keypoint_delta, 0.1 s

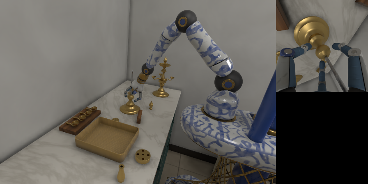R -11 448 982, -34 89 31, -67 -46 58, 65, tips 0 -41 147, 35 20 147, -35 21 147. Base. Camera 555, 3 39 92, 100 -7 0

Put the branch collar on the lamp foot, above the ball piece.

R512481489504503498498498503t500500500i500500500m500501500 B500500500
